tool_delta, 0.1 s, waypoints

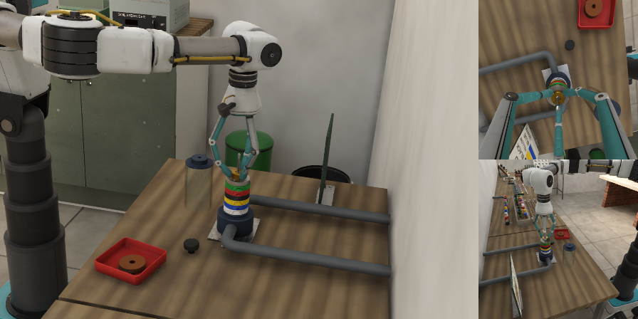R 28 588 1222, 0 100 0, -55 0 84, 24, tips 0 -18 199, 15 8 199, -16 11 199. Base. Camera 739, 2 41 91, 100 -5 0

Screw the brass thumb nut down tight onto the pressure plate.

R498501500500500602486t500516495i479493493m519484492 B500500500
